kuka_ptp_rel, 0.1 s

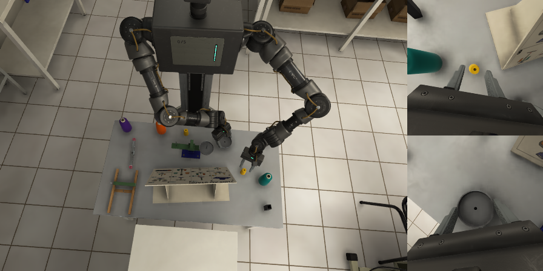R joints 48 -15 -114 75 -38 -51 -65, 313 184 27, 30 32 -90, 72 -69 -1, 80. L joints 69 47 -121 101 -20 -30 -79, 489 290 81, 37 -18 -91, -45 -89 0, 46. Torso joints 842. Base. Camera 871 -4 1388, -40 4 -92, -1 100 5

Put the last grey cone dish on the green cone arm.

R: PTP_REL {A1 0.63, A2 0.35, A3 3.55, A4 2.88, A5 -5.75, A6 -1.68, A7 2.85}
R: GRIP(75.6)
